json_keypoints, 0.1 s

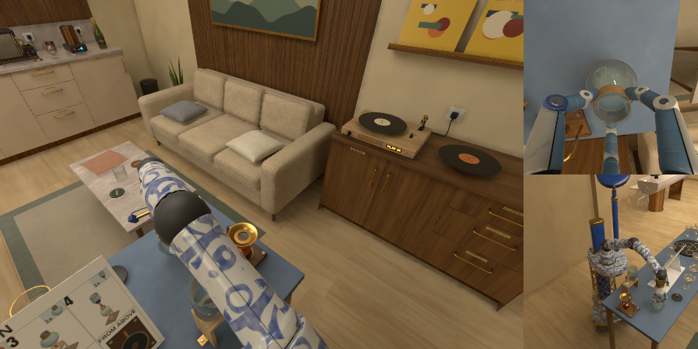R 649 173 941, 0 2 -100, 97 -26 -1, 41, tips 0 -28 147, 26 16 146, -23 14 146. Base. Camera 19 117 1622, 71 -32 -62, -41 -91 0
{"arm": {"points": [649.2, 170.8, 1060.7, 619.2, 180.8, 941.0, 678.2, 165.2, 940.5], "thumb": [0.0, -27.7, 146.5], "index": [25.9, 15.7, 146.4], "middle": [-23.5, 14.4, 146.0]}, "base": [0.0, 0.0, 0.000]}

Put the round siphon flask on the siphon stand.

{"arm": {"points": [643.5, 156.4, 1096.5, 620.4, 164.5, 976.7, 665.4, 152.6, 976.3], "thumb": [0.0, -5.2, 136.7], "index": [-1.9, -1.4, 131.8], "middle": [2.6, -0.9, 131.5]}, "base": [0.3, -0.1, 0.000]}
